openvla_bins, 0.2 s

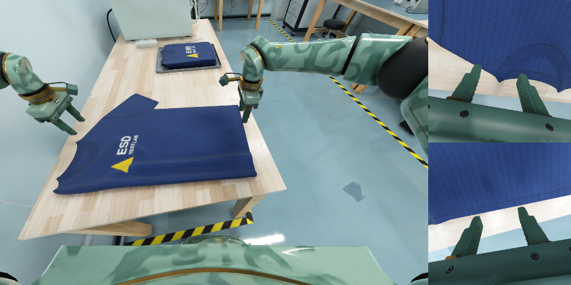R 113 -111 556, -1 57 82, -8 -82 57, 55. L -508 -64 525, 1 57 82, 9 82 -57, 55. Base. Head 0 56. Camera 483, 0 -57 -82

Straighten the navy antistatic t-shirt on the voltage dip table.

126 108 143 128 127 129 128 126 108 143 128 128 128 128 128 128 128 128 128
